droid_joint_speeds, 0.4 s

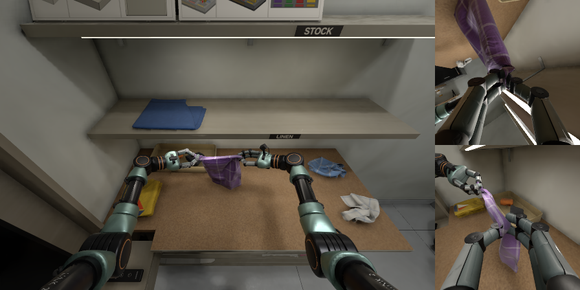R joints 30 8 62 77 -68 10, 678 -111 1050, 45 84 -31, 88 -47 0, 0, tips 0 -4 145, 12 5 147, -12 3 147. L joints 30 7 60 81 -66 157, 681 104 1049, 46 -85 -25, 83 31 47, 0, tips 0 1 144, 12 -4 148, -12 -1 146. Torso joints 850. Base. Head 0 42. Camera 139 0 1619, 74 0 -67, 0 -100 0

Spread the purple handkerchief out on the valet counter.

[0.00, -0.01, -0.15, -0.02, 0.02, -0.13, 1.00, 0.000, 0.000, 0.000, 0.000, 0.000, 0.000, 0.000, 0.000, 0.000, 0.02, -0.01, -0.19, 0.02, 0.00, -0.18, 1.00, 0.000, 0.000, 0.000, 0.000, 0.000, 0.000, 0.000, 0.000, 0.000, 0.000, 0.000, 0.000, 0.000, 0.00, 0.00]
